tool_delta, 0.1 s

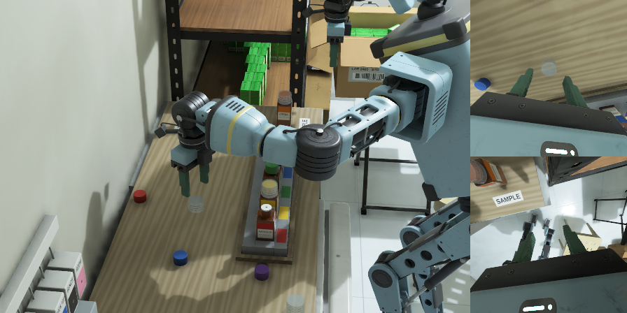R 281 921 1918, 1 100 0, 11 0 99, 56. L -107 1016 1415, 0 100 -1, 60 1 80, 60. Base. Camera 1102, 0 55 83, 100 1 0

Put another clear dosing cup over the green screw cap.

R500500500 L500501516500500500500 B500500500
